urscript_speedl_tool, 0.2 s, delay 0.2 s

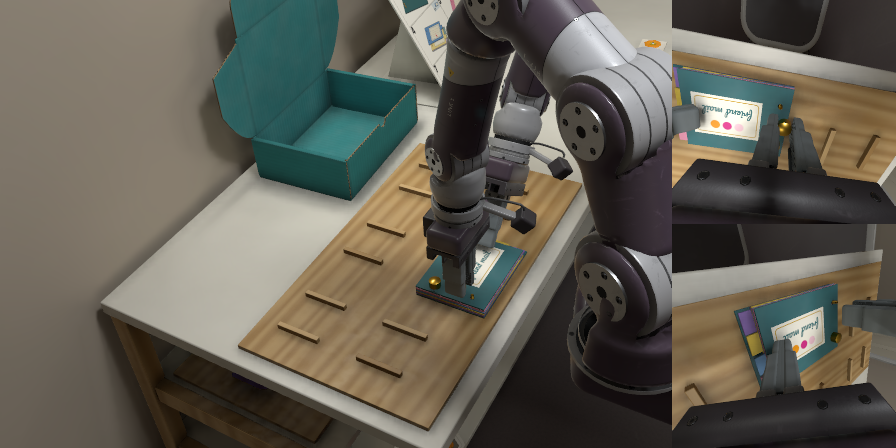R 135 822 935, -33 80 -50, -43 -60 -68, 0. L 83 803 826, 0 100 0, -54 0 -84, 17. Base. Camera 862, -7 63 77, 99 11 0

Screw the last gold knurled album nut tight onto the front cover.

speedl(in_tool([0.000, 0.000, 0.000, 0.00, 0.00, 0.00]), a=5) # right
rq_move(254) # right
speedl(in_tool([0.001, 0.000, 0.019, -0.01, -0.02, 0.00]), a=5) # left
rq_move(255) # left
set_base([0.000, 0.000, 0.00])
